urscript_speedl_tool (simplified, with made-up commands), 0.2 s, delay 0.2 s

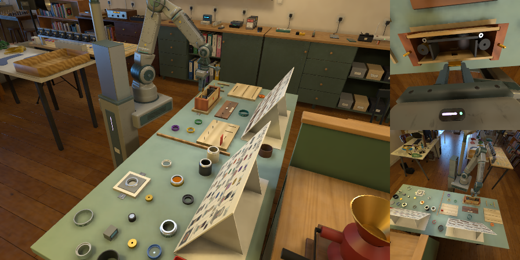R 51 577 1360, -6 100 3, -41 0 -91, 29. Base. Camera 680, 1 54 84, 100 -2 0

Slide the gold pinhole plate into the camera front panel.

speedl(in_tool([0.001, 0.000, 0.024, 0.00, 0.00, 0.00]), a=5)
rq_move(254)
set_base([0.000, 0.000, 0.00])
